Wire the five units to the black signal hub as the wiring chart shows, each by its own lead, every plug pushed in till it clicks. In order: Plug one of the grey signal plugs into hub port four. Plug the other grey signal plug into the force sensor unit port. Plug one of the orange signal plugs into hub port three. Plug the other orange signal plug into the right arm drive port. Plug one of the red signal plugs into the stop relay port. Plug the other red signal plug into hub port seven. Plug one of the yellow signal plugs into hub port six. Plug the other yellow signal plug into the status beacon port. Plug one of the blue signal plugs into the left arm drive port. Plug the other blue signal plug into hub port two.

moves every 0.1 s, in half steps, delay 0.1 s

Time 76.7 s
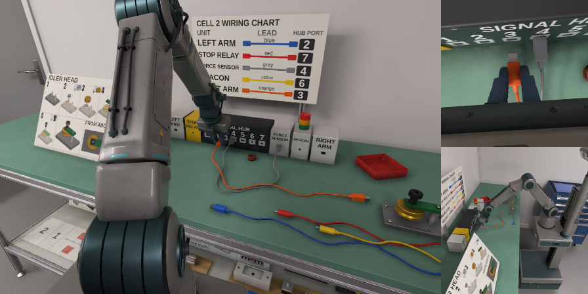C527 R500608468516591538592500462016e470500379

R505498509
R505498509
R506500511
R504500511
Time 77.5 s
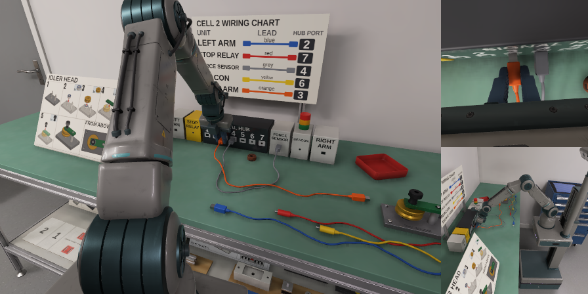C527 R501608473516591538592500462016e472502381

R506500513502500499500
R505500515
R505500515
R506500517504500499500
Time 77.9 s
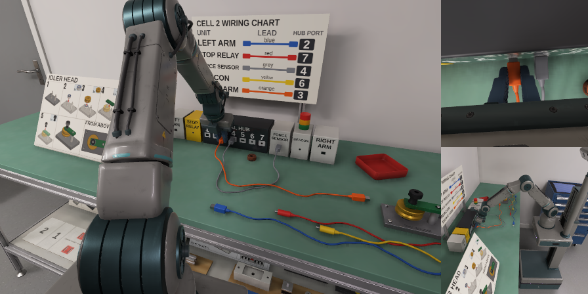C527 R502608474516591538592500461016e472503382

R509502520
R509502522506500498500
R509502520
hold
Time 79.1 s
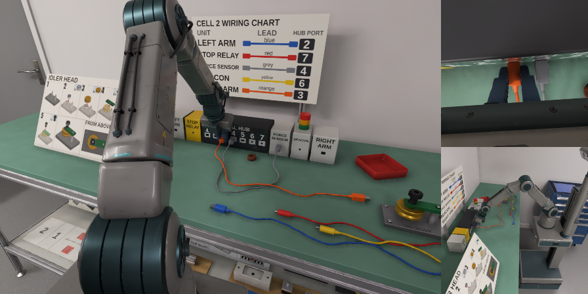C527 R502608475517590540592500461016e472504382

hold
R499500498500500500513
hold
hold
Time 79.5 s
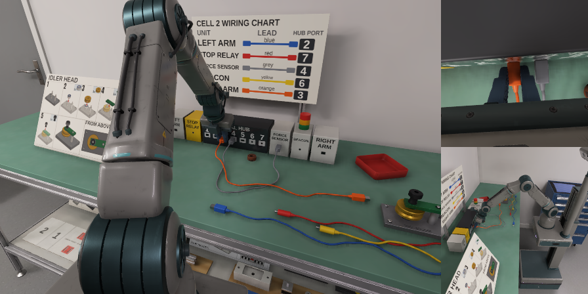C527 R502608475517590541592500461028e472503382

hold
hold
R499492498
R499484492
R504474480500504500500
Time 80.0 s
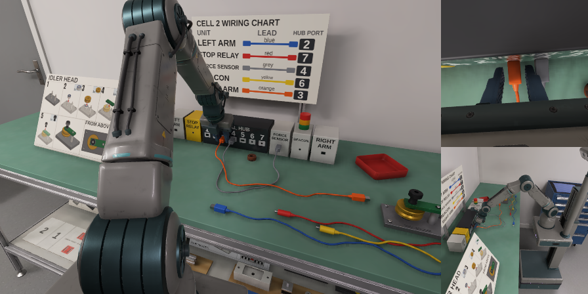C527 R502607475517590541592500461029e472503382

R515468468500510500500
R533470452498518501500
R554474438498528501500
R573482428500534500500
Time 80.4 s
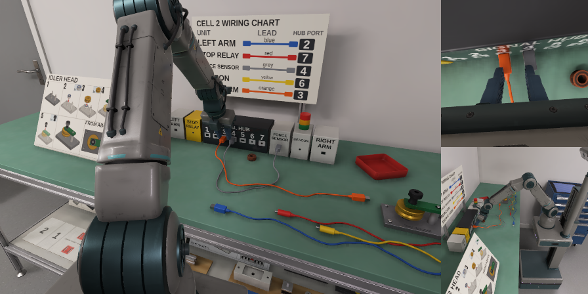C527 R505602468520590539590500455029e470498377

R583490425500538500500e491482478
R588498423500540500500
R590500427500542500500
R592502426500542500500
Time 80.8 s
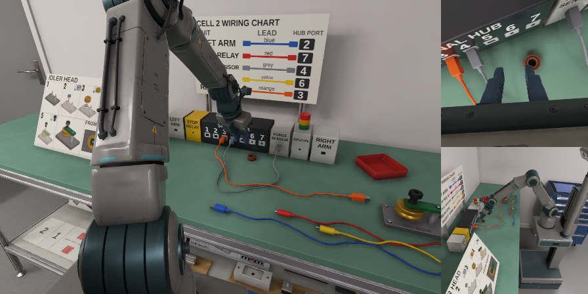C527 R521599453529590533575500434029e469494372

R594502425498542501500
R594504425498540501500
R592504426500540500500
R591502424500540500500
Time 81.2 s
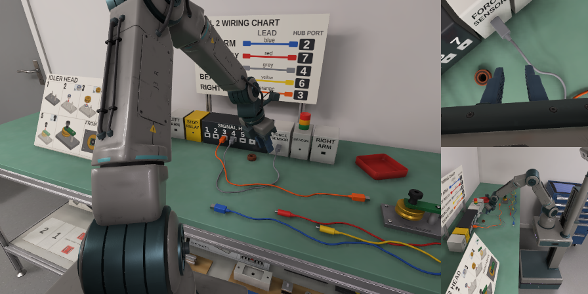C527 R540600438537590523552500415029e472493371

R590500427500540500500
R590502429498540501500
R591502430498540501500
R588500429500542500500
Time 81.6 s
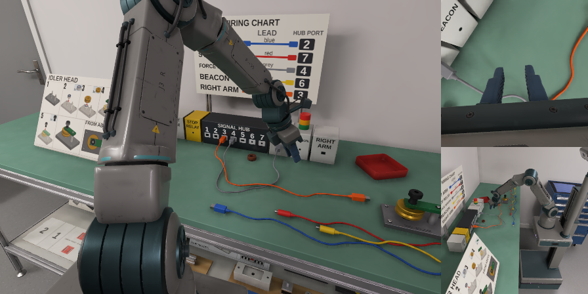C527 R559600423541590511526500403029e477495373

R588500429500542500500
R588500429500540500500
R587502432500538500500
R578500435500536500500
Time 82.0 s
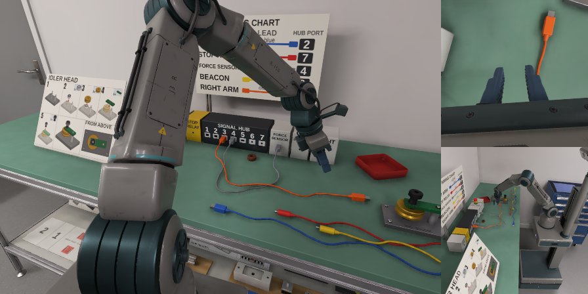C527 R577600408542591498496500400029e485499376

R566502443500534500500
R548500459500526500500
R530502476500516500500
R513500489
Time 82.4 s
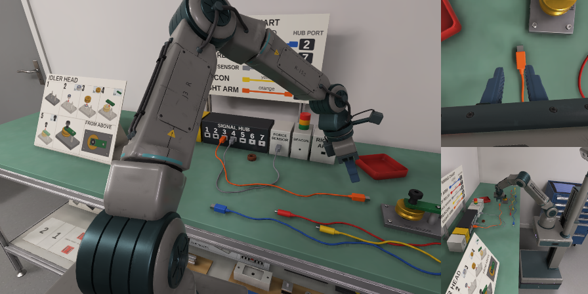C527 R591601397540591489473500404029e493504379

hold
hold
hold
R499510498
R503522495
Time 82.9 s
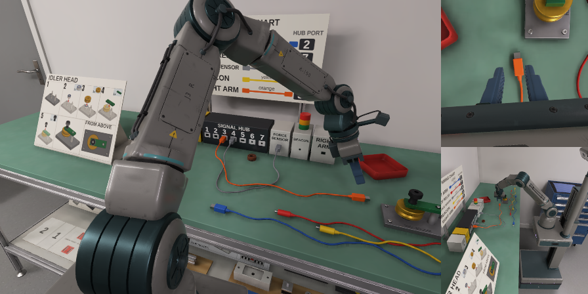C527 R593601395540591487470500404029e495505379

R504540492500498500500
R504552492500496500500
R502552493500496500500
R503544495
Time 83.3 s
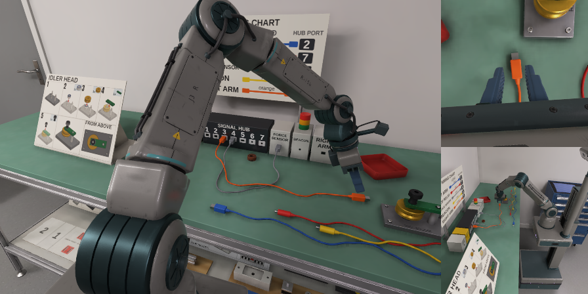C527 R593608394540591488472500404029e497507381

R501530497
R500520500
hold
R500502500
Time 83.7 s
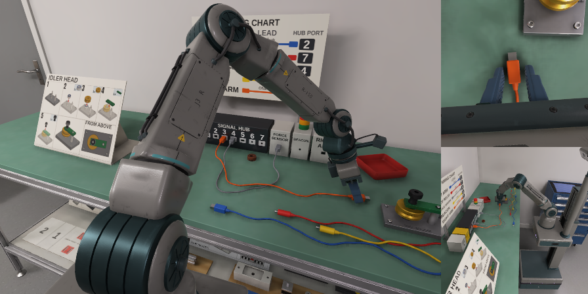C527 R594615393540591488472500404029e500510382

hold
hold
R500500500500498500471
hold
hold
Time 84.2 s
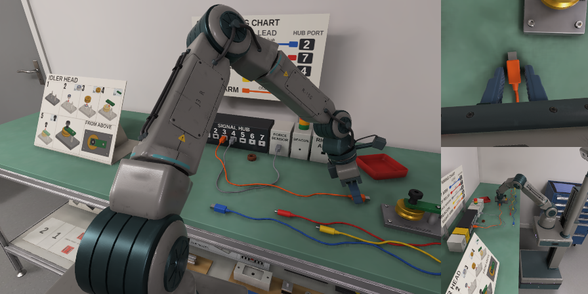C527 R594616393541591489473500404016e500510382

hold
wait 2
R500494500
R500486500
R498472501
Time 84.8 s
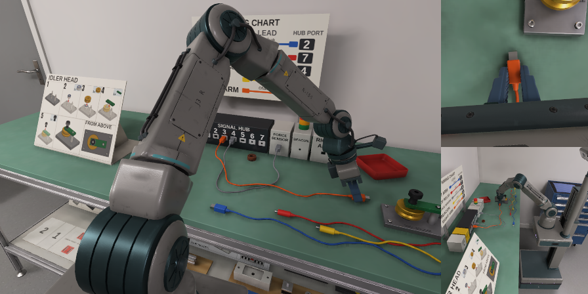C527 R594615393541591489473500404016e500510382

R498458501500498500500
R497452505500492500500
R497456511500484500500
R495468518498476501500
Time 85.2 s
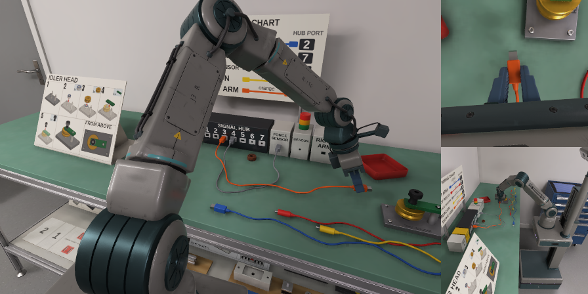C527 R593607394541591490477500403016e498506379

R495480523500468500500
R493488525500464500500
R492490526500462500500
R489492531500462500500
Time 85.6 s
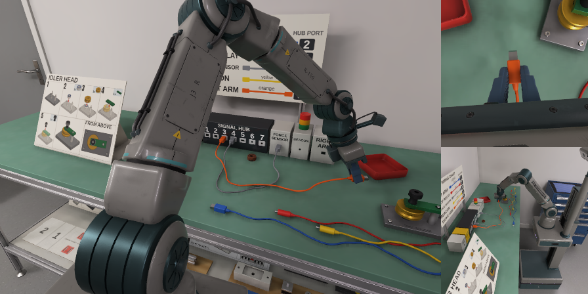C527 R592602399542591500500500400016e498500374

R490494535500462500500
R490498541500462500500
R488500546500462500500
R485502545500462500500
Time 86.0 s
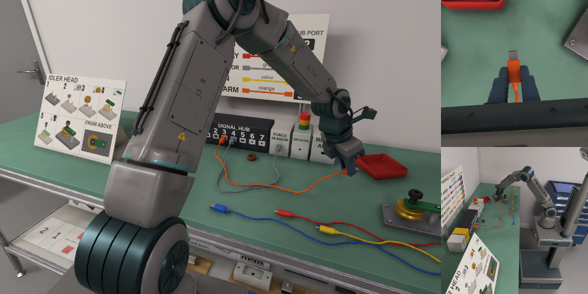C527 R590602407541591511527500404016e501497368

R486502540500462500500
R486500536500462500500
R488500533500462500500
R487500532500462500500
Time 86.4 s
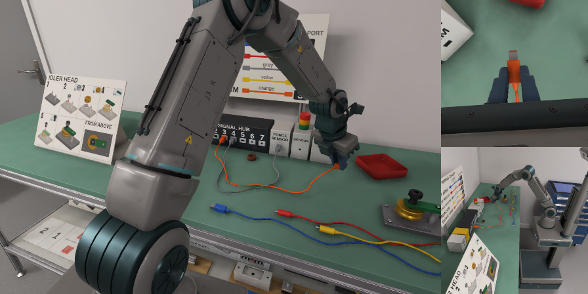C527 R587602415536591522552499415016e506496364

R487502532500464500500
R487500532501464502500
R487498532501462502500
R490496533500462500500
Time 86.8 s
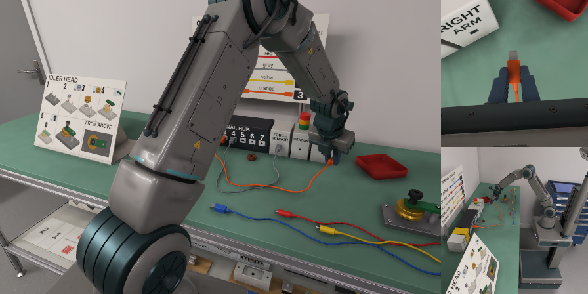C527 R584602421529591530573500431016e512495359

R490498535500462500500
R488502533500464500500
R490508528500468500500
R493516523500476500500
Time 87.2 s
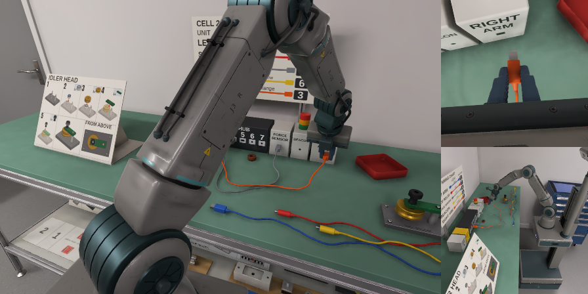C527 R582602428520591537588500453016e518497356

R497524516500484500500
R501524510
R499520504
R499514503500500500500
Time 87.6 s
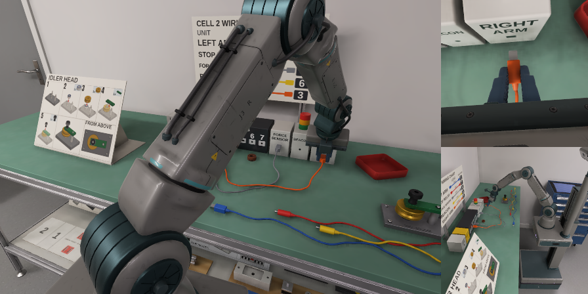C527 R582606431517591539592500462016e523501356

hold
hold
hold
R503500501
R504500505
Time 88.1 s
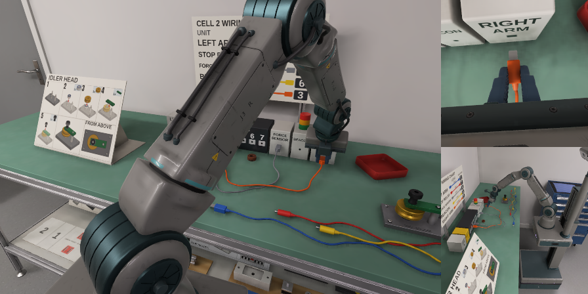C527 R582607432516591539592500462016e524502357

R505498509
R504498511
R504498511
R506498511
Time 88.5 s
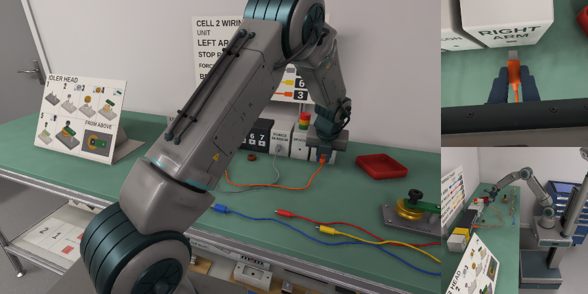C527 R583607433516591539592500462016e524503358

R506498511503500501500
R506500511
R506500511
R504500511
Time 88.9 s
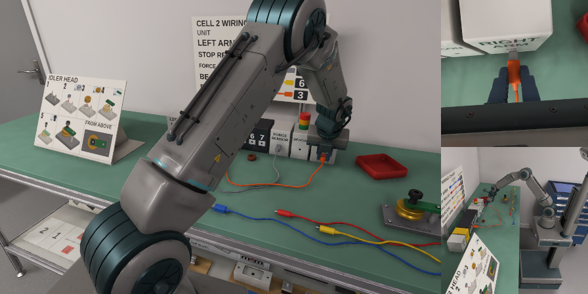C527 R584607436516590540592501462016e525504358

R504500511
R506500511
R506500513
R507500515501500497500
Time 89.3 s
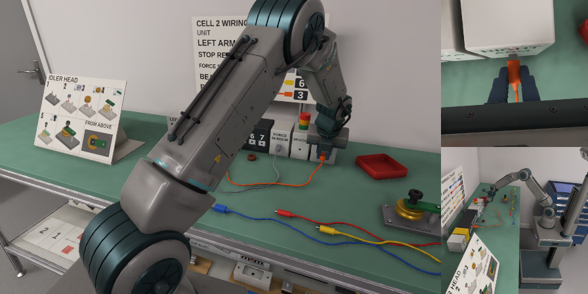C527 R584607437515591539592501462016e525505360

R507500515
R508500518503500497500
R509500520
R509500522506500498500
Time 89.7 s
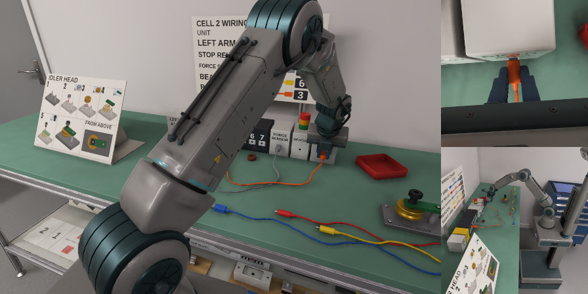C527 R585607439516591539593500462016e525506361

R508500518
hold
hold
R506500513
R504500505
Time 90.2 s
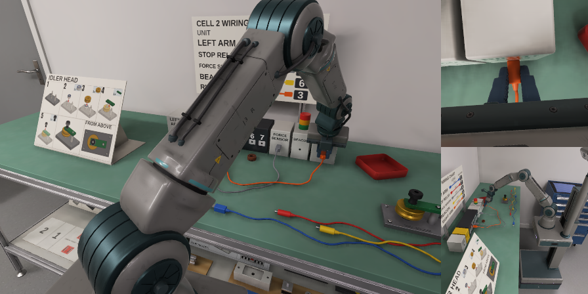C527 R585607439516591539593501462016e526507361

R502500499
R499500496
hold
hold
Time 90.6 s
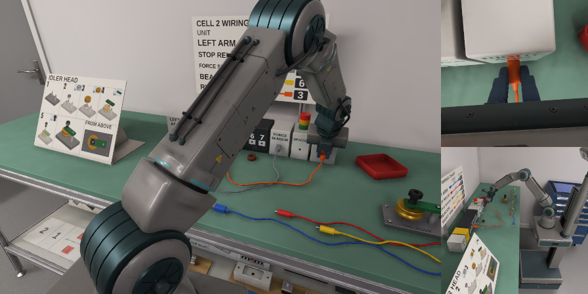C527 R585607439517590541593500462016e526506360

R499500498500500500513
hold
R499500498
hold
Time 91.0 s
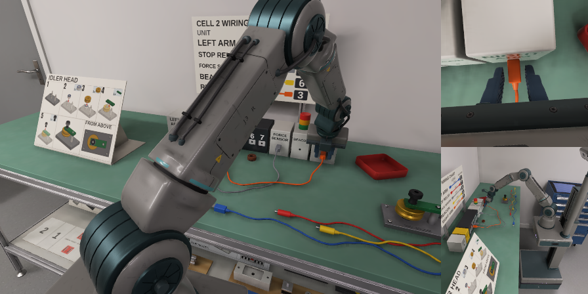C527 R585607439517590541592500462029e526506360

R499498498
R499492496
R496486493
R491476484500496500500
R486472475500490500500
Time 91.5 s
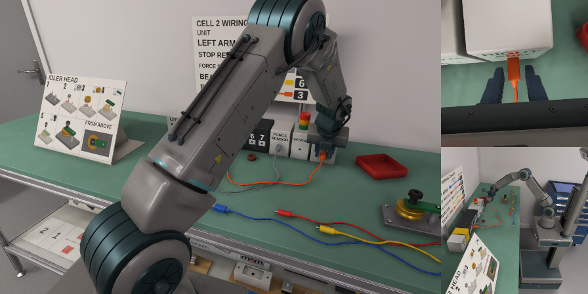C527 R585606438517590541592500462029e525505359

R479474467500482500500e496472463
R472484461500474500500e503476457
R467492458498466501500
R466498452498462501500
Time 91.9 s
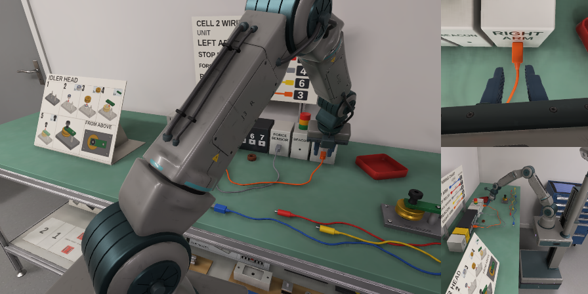C527 R580601432512589543596500473029e524499352

R464500453498460501500
R461502452499460503500
R464502453499460503500
R466500452500460500500
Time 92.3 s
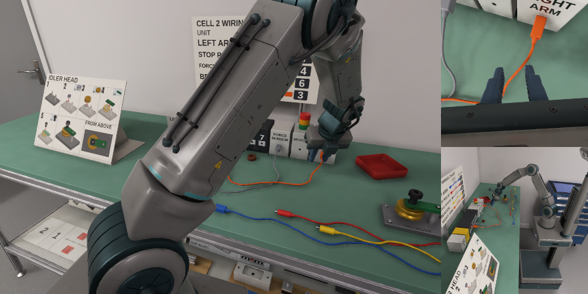C527 R573601422500590544600500501029e528496341

R464500453500460500500
R461502452498460501500
R463502451498460501500
R465500450498460501500
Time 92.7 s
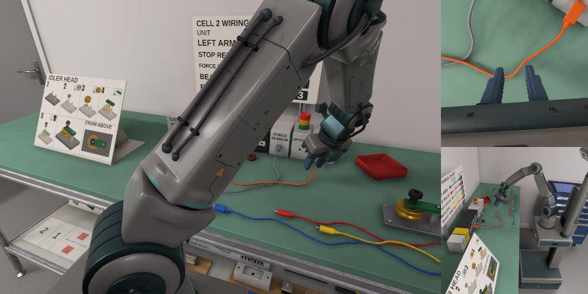C527 R565601412488590542596500529029e529495332

R465500450501460502500
R465500450501460502500
R462502449498460501500
R463500451498460501500
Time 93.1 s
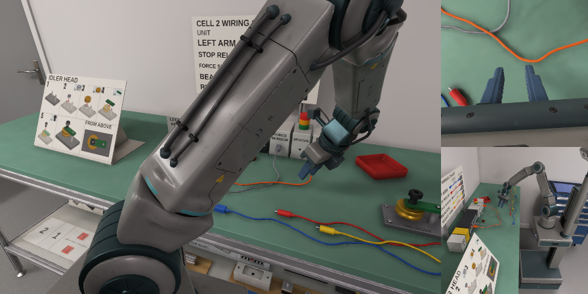C527 R558601402476590537583500555029e530494325

R463500451498460501500
R466502448500460500500
R464502449500460500500
R467500450498460501500
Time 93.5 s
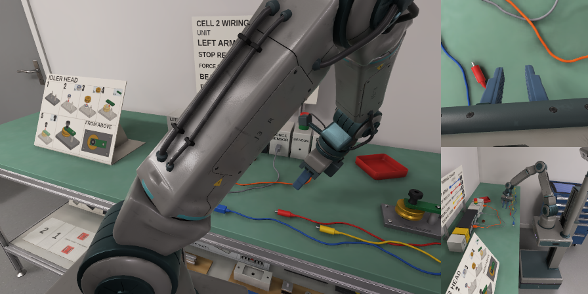C527 R550601391467590528564500577029e529492320

R468498454498462501500
R472500459498468501500
R479500467500476500500
R487500479500484500500
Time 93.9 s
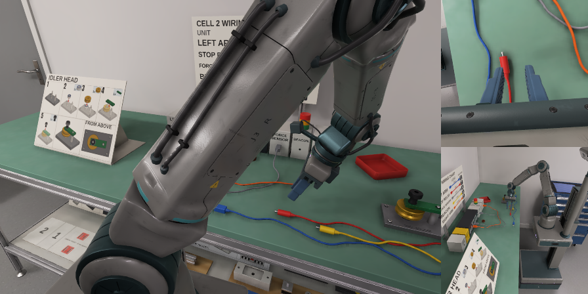C527 R544601382461590518542500591029e528491317

hold
R499500498
hold
hold
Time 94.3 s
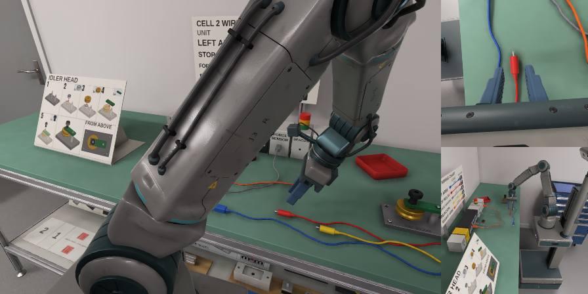C527 R542601379460590515535500594029e527490316

R496510501
R490524501
R486540502500498500500
R482550504
R487550504
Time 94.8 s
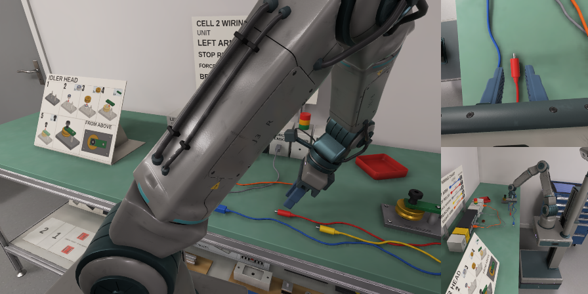C527 R541605379460590515535500594029e529492317

R492544502
R498532501
R498520501
hold
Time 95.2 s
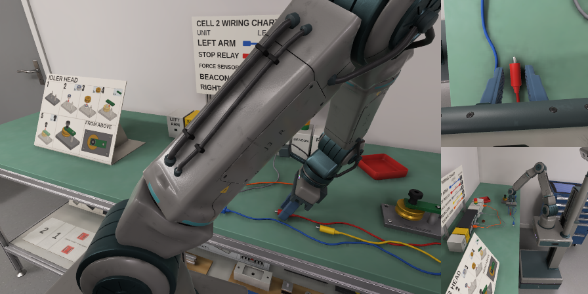C527 R539614380459590515535500594029e534496319

hold
R500502500498500501472
R500498500
hold
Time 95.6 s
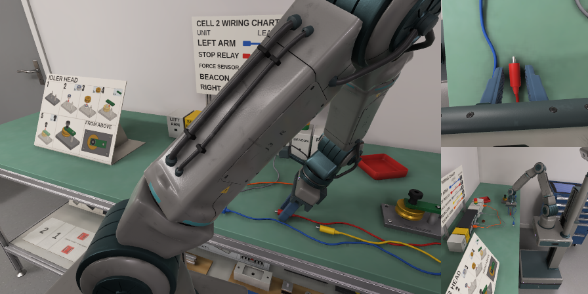C527 R539615380460590515535500594016e535497319

R500496500
R500490500
R500478500
R495462504500502500500
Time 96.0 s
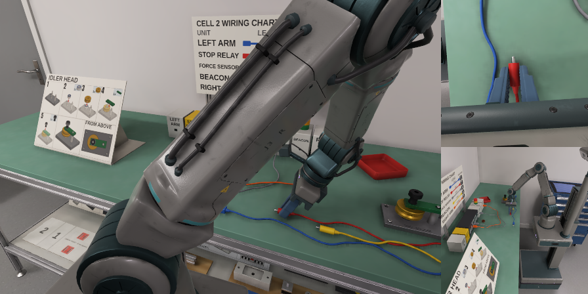C527 R539613380459590514535501594013e534496320

R489450510500506500500
R470450524500514500500
R452456539500522500500
R432466556500528500500
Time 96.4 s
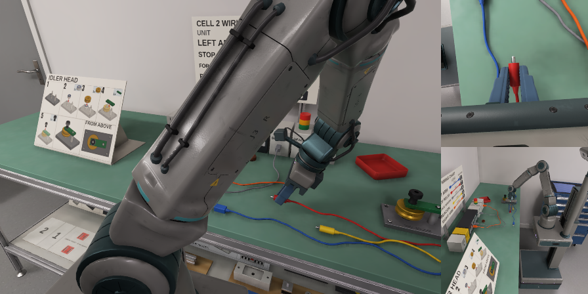C527 R535604383461590517541501591013e527491319

R420474566502534499500
R415478570502538499500
R415480570501538502500
R414480572501538502500
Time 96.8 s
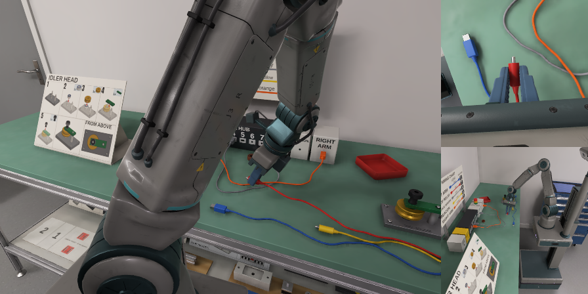C527 R519598397467591526562500578013e516484323

R416480571502538499500
R413478570502538499500
R415478570502538499500
R415480570501538502500
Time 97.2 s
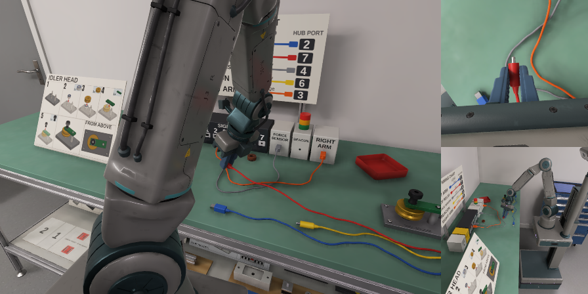C527 R501594411475591534581500559013e503480329

R415480570501538502500
R417478569500538500500
R419478566502538499500
R424484571503536501500e454504540
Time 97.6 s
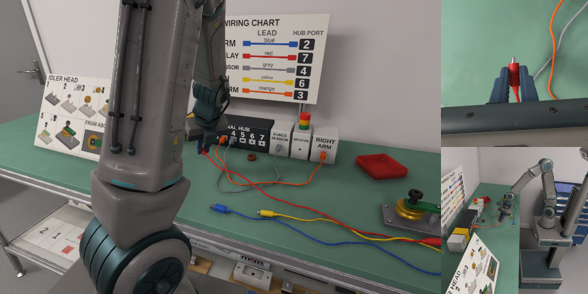C527 R484590425485591539594500535013e491478337

R430492577501538502500e467512553
R449504588501540502500e464520571
R464514596500540500500
R478524602500538500500
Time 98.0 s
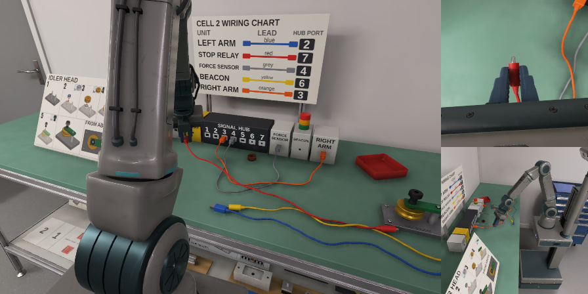C527 R471590442496591542600501509013e482480347

R488530605500538500500
R492532606502540499500
R492532604502540499500
R493536595502536499500
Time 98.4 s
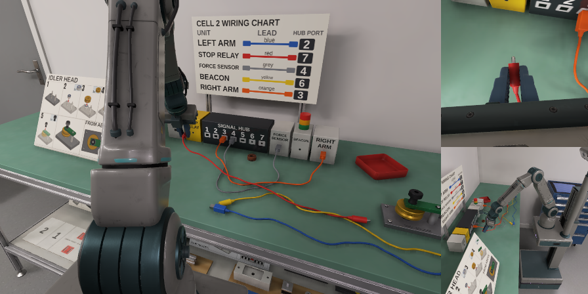C527 R469596464508591541598500481013e471489366

R496538583500530500500
R498540559501522502500
R500538538501514502500
R502530518
